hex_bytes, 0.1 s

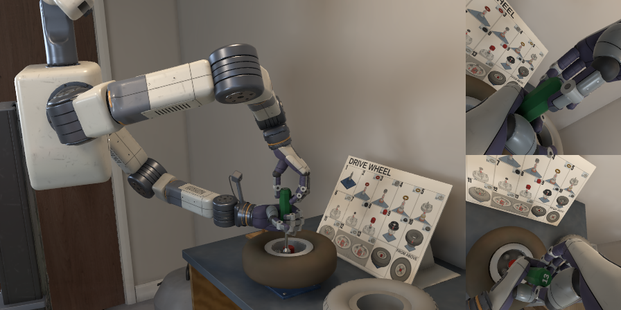R 107 455 1405, -34 94 -1, 94 34 2, 23, tips 15 30 124, 22 70 125, 3 67 125, -12 63 122, -28 65 109. L 135 510 1354, 47 3 -88, -88 -6 -47, 10, tips 9 -8 123, 20 -32 83, 5 -33 82, -9 -30 79, -18 -32 71. Base. Camera 1562, -1 24 97, 100 6 0

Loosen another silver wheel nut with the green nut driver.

7FF7FC8057FE721594E867F97C78207FF82080D801813805800800800800800800800800800800800800E59800800800800800800800800800800800800800800800800800800
